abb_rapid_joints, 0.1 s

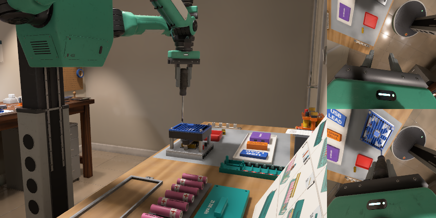R joints 102 0 -111 93 -77 68 -41, 483 122 242, -3 1 -100, -76 -64 2, 29. L joints 99 73 -74 129 108 -107 -15, 404 337 441, 0 -1 -100, -96 -28 0, 45. Torso joints 788. Base. Camera 877 -852 309, -43 89 -15, 90 44 -1
T_ROB_R: MoveAbsJ [102.2,-0.5,-111.4,93.5,-76.6,67.8,-41.4], vmax, fine, tool0;
T_ROB_R: g_MoveTo 28.8;
T_ROB_L: MoveAbsJ [99.3,73.1,-74.0,128.8,108.4,-106.9,-15.1], vmax, fine, tool0;
T_ROB_L: g_MoveTo 45.3;
Set_torso [788.4];
Set_base [0.0,0.0,0.0];

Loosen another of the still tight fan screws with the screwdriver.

T_ROB_R: MoveAbsJ [101.1,-0.2,-110.3,93.7,-79.0,69.5,-67.8], vmax, fine, tool0;
T_ROB_R: g_MoveTo 0.0;
T_ROB_L: MoveAbsJ [99.2,73.0,-74.1,128.7,108.3,-106.9,-15.1], vmax, fine, tool0;
Set_base [0.1,-0.1,0.0];
